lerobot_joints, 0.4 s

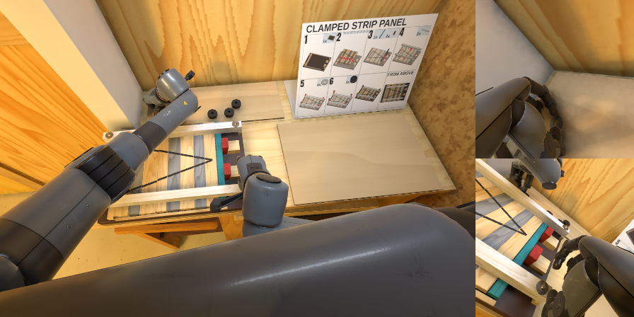R joints -4 40 -66 136 -25 -89 78, 322 -79 105, 0 1 -100, 99 -13 0, 19, tips 17 22 108, 26 71 109, 6 43 74, -13 40 66. L joints 49 5 -52 34 6 -69 100, 696 139 8, 1 0 -100, -63 -78 0, 7, tips 17 -29 107, 25 -61 109, 6 -44 70, -13 -40 62. Torso joints 834. Base. Head -12 63. Camera 111 -13 679, 44 -9 -89, -21 -98 0
{"right_j1.pos": -4.4, "right_j2.pos": 39.7, "right_j3.pos": -66.5, "right_j4.pos": 136.3, "right_j5.pos": -25.4, "right_j6.pos": -89.2, "right_j7.pos": 77.6, "right_grip.pos": 20, "right_thumb_x.pos": 17.1, "right_thumb_y.pos": 21.8, "right_thumb_z.pos": 107.7, "right_index_x.pos": 26.2, "right_index_y.pos": 71.3, "right_index_z.pos": 109.2, "right_middle_x.pos": 5.6, "right_middle_y.pos": 43.3, "right_middle_z.pos": 74.5, "right_ring_x.pos": -13.1, "right_ring_y.pos": 40.2, "right_ring_z.pos": 66.3, "left_j1.pos": 49.5, "left_j2.pos": 5.3, "left_j3.pos": -51.7, "left_j4.pos": 34.3, "left_j5.pos": 6.3, "left_j6.pos": -69.4, "left_j7.pos": 100.0, "left_grip.pos": 8, "left_thumb_x.pos": 17.0, "left_thumb_y.pos": -28.5, "left_thumb_z.pos": 107.5, "left_index_x.pos": 25.2, "left_index_y.pos": -60.9, "left_index_z.pos": 108.9, "left_middle_x.pos": 5.6, "left_middle_y.pos": -43.9, "left_middle_z.pos": 69.7, "left_ring_x.pos": -13.2, "left_ring_y.pos": -40.2, "left_ring_z.pos": 61.9, "t1.pos": 834.2, "forward.pos": 0.0, "left.pos": 0.0, "turn_left.pos": 0.0, "pan.pos": -12.0, "tilt.pos": 63.2}

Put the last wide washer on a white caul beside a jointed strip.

{"right_j1.pos": -4.5, "right_j2.pos": 39.7, "right_j3.pos": -66.5, "right_j4.pos": 136.4, "right_j5.pos": -25.4, "right_j6.pos": -89.2, "right_j7.pos": 77.6, "right_grip.pos": 20, "right_thumb_x.pos": 17.2, "right_thumb_y.pos": 21.8, "right_thumb_z.pos": 107.7, "right_index_x.pos": 25.7, "right_index_y.pos": 70.6, "right_index_z.pos": 109.1, "right_middle_x.pos": 5.6, "right_middle_y.pos": 43.7, "right_middle_z.pos": 74.1, "right_ring_x.pos": -13.2, "right_ring_y.pos": 40.2, "right_ring_z.pos": 66.3, "left_j1.pos": 48.9, "left_j2.pos": 6.3, "left_j3.pos": -51.1, "left_j4.pos": 36.9, "left_j5.pos": 5.9, "left_j6.pos": -71.1, "left_j7.pos": 99.6, "left_grip.pos": 0, "left_thumb_x.pos": 17.8, "left_thumb_y.pos": -32.0, "left_thumb_z.pos": 106.3, "left_index_x.pos": 25.2, "left_index_y.pos": -56.4, "left_index_z.pos": 106.9, "left_middle_x.pos": 5.6, "left_middle_y.pos": -43.9, "left_middle_z.pos": 67.2, "left_ring_x.pos": -13.2, "left_ring_y.pos": -40.7, "left_ring_z.pos": 59.3, "t1.pos": 834.1, "forward.pos": 0.0, "left.pos": 0.0, "turn_left.pos": 0.0, "pan.pos": -12.1, "tilt.pos": 63.0}
